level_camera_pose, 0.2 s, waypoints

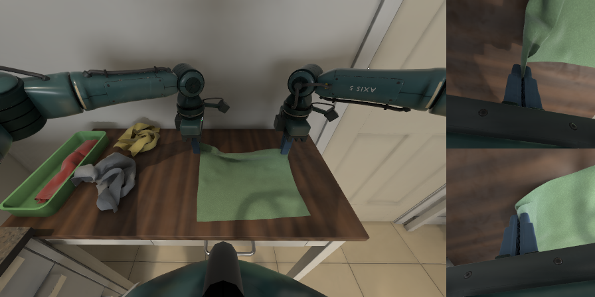R 186 360 396, 0 100 -1, 0 -1 -100, 2. L -81 359 400, 0 100 1, 1 1 -100, 2. Base. Head 0 42. Camera 1284, 0 67 74, 100 0 0
R546590349500600499500499400002 L480590350500600501501501400002 B500500500 E500500

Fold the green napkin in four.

R546591350500600500500500400003 L480591351500600501501501400003
